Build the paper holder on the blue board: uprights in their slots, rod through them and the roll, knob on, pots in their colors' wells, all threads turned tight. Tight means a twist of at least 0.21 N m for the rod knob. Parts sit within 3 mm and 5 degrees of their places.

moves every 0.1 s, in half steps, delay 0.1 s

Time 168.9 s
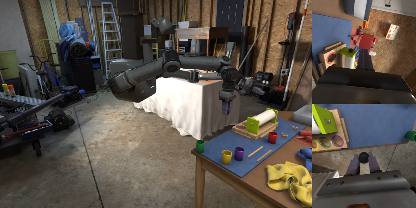C520 R598614516500600500428500431029e521540517 L678607580561526425518404481000e573597674

B500500517
hold
hold
L502500499
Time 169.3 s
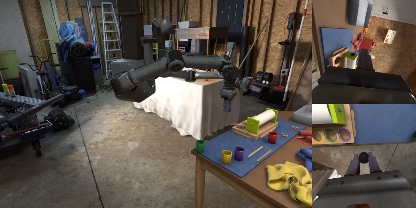C520 R601614519500600499430500429029e524540518 L678607586563526427519403482000e571597677

hold
hold
hold
hold
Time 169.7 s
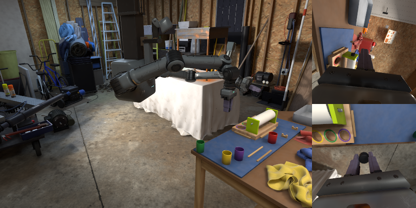C520 R601614520500600500430500429029e524540518 L678607586563526427519404482000e571597677

R505498496505498493500 L498500476500502500540
R512496493511496486500 L498504450500502500540
R517492483517496476500 L495516424500504500540
R520494484520494471500 L495528411502504499540
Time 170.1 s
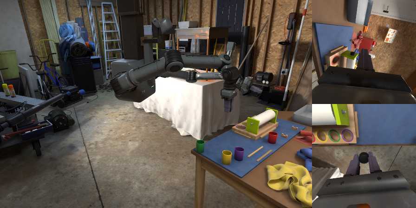C520 R603613518510599507432512428029e520538506 L678609577561526426518404481012e573599671

R521496485522492469500 L493540410500504497532
R523498487522494469500 L494550414500504497500
R523498487520494468500 L494556423502504499500
R523500487520494468500 L496554431500504500500
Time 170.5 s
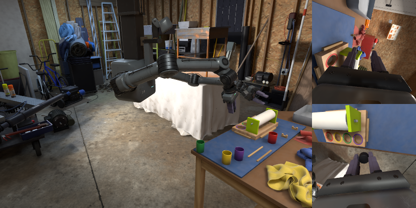C520 R608613515532592523442538428029e511542485 L677619557559526424516403480044e576603656

R521500485522494467500 L497548448
R523502484521494465500 L498536466500502500500
R521504485519494466500 L499518486
R520504486519494466500 L500504497
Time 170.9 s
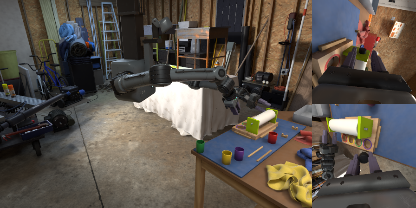C520 R613613512552577538458562434029e502551471 L677627549558526423516403480044e576605648

R521504485519494466500
R520506484519496466500
R519506482519496466500
R519506482517496468500
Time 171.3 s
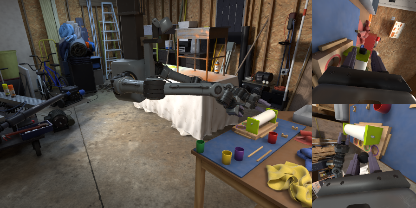C520 R617614508567555550478579443029e495564462 L677627549558526423516403480044e576605648

R520508484516496466500
R519508485518496465500
R517510483519498466500
R518510480518498465500
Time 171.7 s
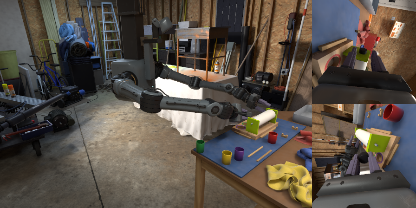C520 R622615505576530558501589454029e493578460 L677627549558526423516403480044e576605648

R516512482516498466500
R514516483516500469500
R513514487513500474500
R508512494509500482500
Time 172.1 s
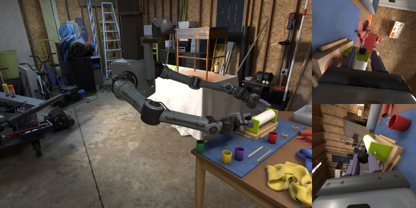C520 R625618501580505560522591464029e494592463 L677627549558526423516403480044e576605648

R503506495505500491500
hold
hold
hold
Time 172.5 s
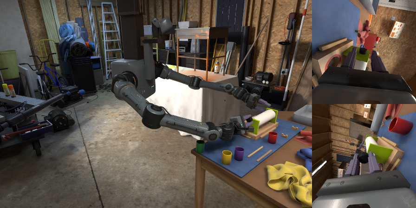C520 R625619500580500560526590466029e494595465 L677627549558526423516403480044e576605648

hold
hold
R501500502e491518502
Re488532504
Re489532506
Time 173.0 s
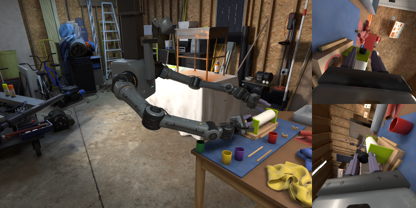C520 R625619500580500560526591466029e493599465 L677627549558526423516403480044e576605648

Re494528508
Re493528511
Re497528513 L500500500
Re499528514
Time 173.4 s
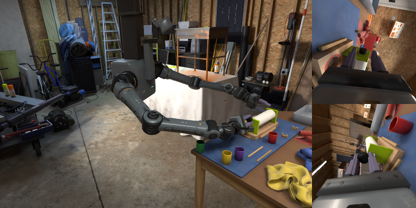C520 R625619500580500560526591466029e492605467 L677627549558526423516403480044e576605648

Re501528517
Re502526519
Re505524519
R500500500e505518516
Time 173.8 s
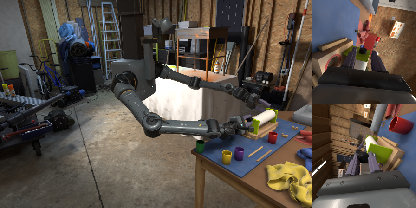C520 R625619500580500560526591466029e493611471 L677627549558526423516403480044e576605648

Re502508509
hold
hold
hold
R500520500
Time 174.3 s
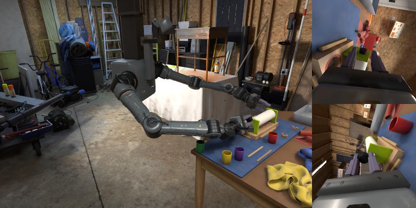C520 R625619500580500560526591466029e493612472 L677627549558526423516403480044e576605648

R500540500
R498546501
R498538501
R499524498
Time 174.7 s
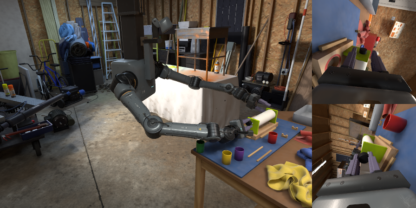C520 R625627500580500560526591466029e494614474 L677627549558526423516403480044e576605648

hold
hold
hold
hold
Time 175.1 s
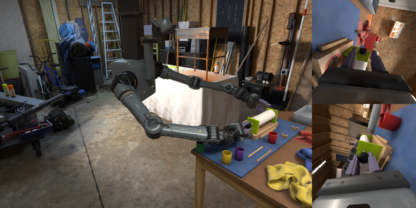C520 R625629500580500560526591466029e494615474 L677627549558526423516403480044e576605648

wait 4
R508500504 L510506487
R514500507 L518510475502500499500
R516498510500502500500 L522508469
R515498509 L521508472
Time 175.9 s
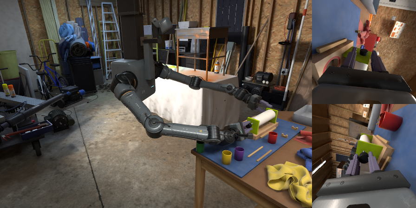C520 R627629501580500560525591466029e496614476 L679628545558526423515403479044e577603641

R508500506 L518510475
L515508480
L508504488
hold
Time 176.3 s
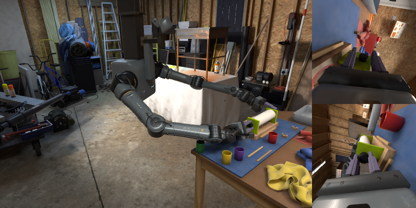C520 R628629502580500560525591466029e497614477 L683630540558526423515403479044e577600631

hold
hold
L500500500500500500460
L500500500500500500460
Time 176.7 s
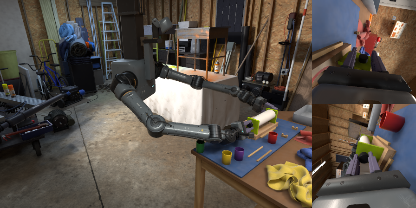C520 R628629503580500560525591466029e497614477 L683630540558526423515403479044e577600631

L500500500500500500460
L500500500500500500460
hold
hold
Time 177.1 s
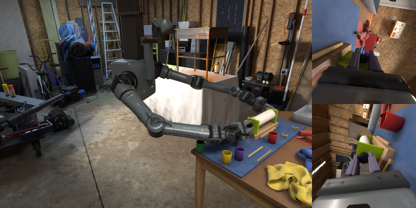C520 R628629502580500560525591466029e497614477 L683630540558526423515403479027e577600631

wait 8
R501500502
R504500502
R505500503
R507500505
R507500505
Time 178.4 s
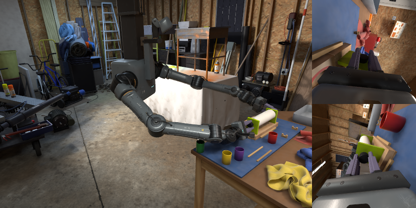C520 R629629503580500560525591466029e498614477 L683630540558526423515403479027e577600631

R505500503
hold
hold
hold
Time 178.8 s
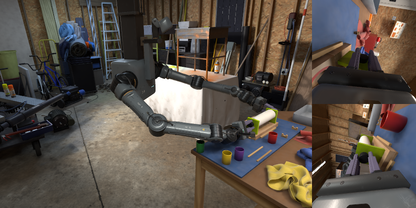C520 R630629504580500560525591466029e499613478 L683630540558526423515403479027e577600631

R504500502
hold
R505498503
R504498502505500503500
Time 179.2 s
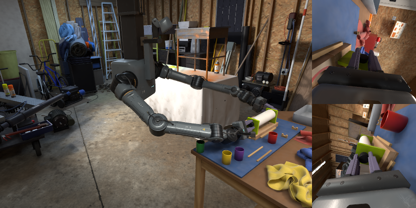C520 R631629504580500560525591466029e499613479 L683630540558526423515403479027e577600631

R501498502528500518500
R501498502549500535500 L500500497500500500500
R501498502560500542500
R501498502561500543500
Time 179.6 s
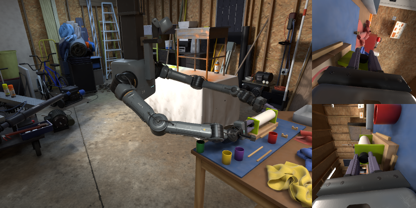C520 R631629504580501560502600496029e500614481 L683630540558526423515403479027e577600631

R501498502561500543500
R501498502557500541500
R501498502536500525500
hold
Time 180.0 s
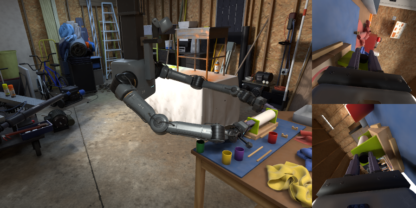C520 R631629504580501560474591533029e502615483 L683630540558526423515403479027e577600631

hold
R503498500499500498511
R503498500492500494500
R503498500463500471500
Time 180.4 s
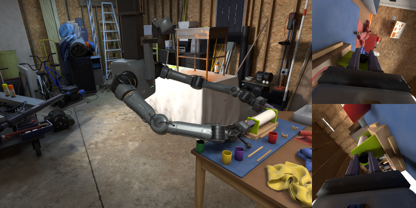C520 R631629504580501560475592532029e502615483 L683630540558526423515403479027e577600631

R503498500431500448500
R501498502417500439500
R501498502414500436500 L499500498
R501498502414500436500
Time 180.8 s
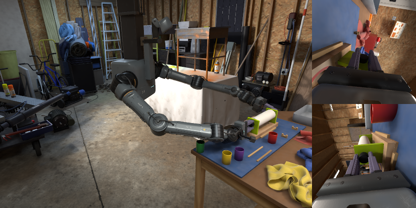C520 R631629504580501560517595475029e500613479 L683630540558526423515403479027e577600631

R501498502414498436500
R500502497414498436500
R499502496415500437500
R499502498415500437500
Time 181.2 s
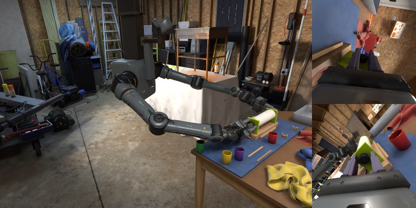C520 R631629505580500560554543428040e499609476 L683630540558526423515403479027e577600631

R500502500415500437500
R500500500417500439500
R498500501422500442500
R499500498452500464500
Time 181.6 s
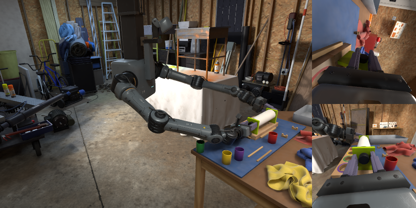C520 R631629505580500560556465425040e500605473 L683630540558526423515403479027e577600631

R499500498486500489500
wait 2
R500500500501500502461
hold
R499500498501500502500
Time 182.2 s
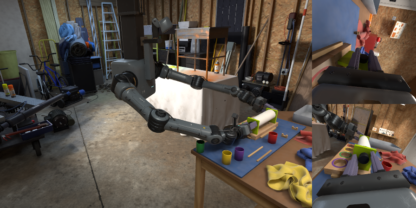C520 R631629505580500560554458427040e500605473 L683630540558526423515403479027e577600631

R499500498508500506500
R499500498537500526500
R499500498569500550500
R499500498582500559500
